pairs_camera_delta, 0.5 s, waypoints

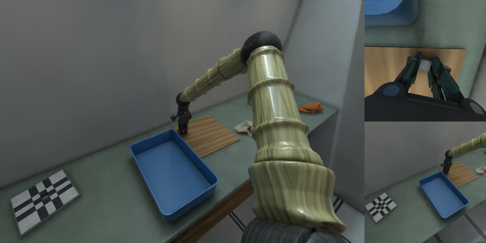R 5 57 1044, -1 80 61, -25 -59 77, 25. Base. Camera 706, 0 -80 -60

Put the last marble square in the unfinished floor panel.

position x=-15 y=-68 z=-65 rotation rx=-0.2 ry=-2.6 rz=-2.2 grip=-6
